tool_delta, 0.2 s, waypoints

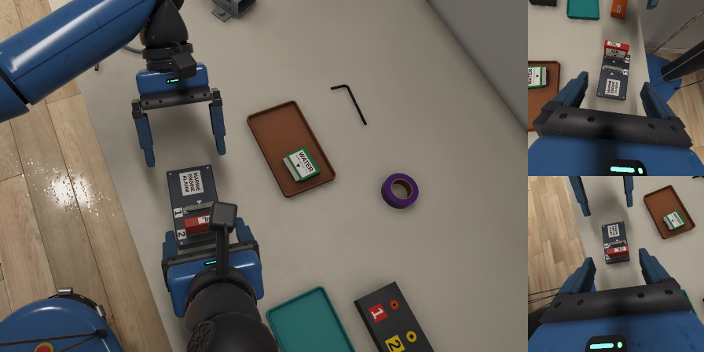R -26 550 153, -16 73 66, 97 0 23, 78. L -66 589 295, 17 69 -70, -97 0 -23, 94. Camera 692, 8 91 40, 100 -9 0

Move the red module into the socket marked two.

done
